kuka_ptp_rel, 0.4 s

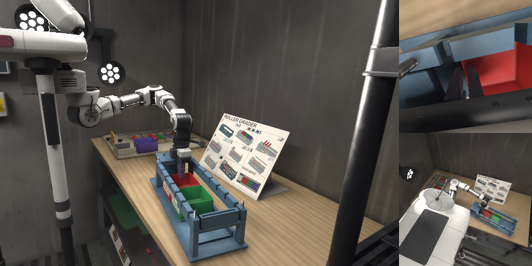R joints -20 99 96 122 85 80 -91, 552 -266 69, 0 -1 -100, -17 -99 1, 10. Torso joints 637. Base. Camera 89 -1122 516, 52 81 -27, 85 -53 4

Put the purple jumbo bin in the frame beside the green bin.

PTP_REL {A1 -1.02, A2 3.07, A3 -7.20, A4 -0.54, A5 -6.45, A6 4.51, A7 1.08}
SET_torso({t1 1.0})
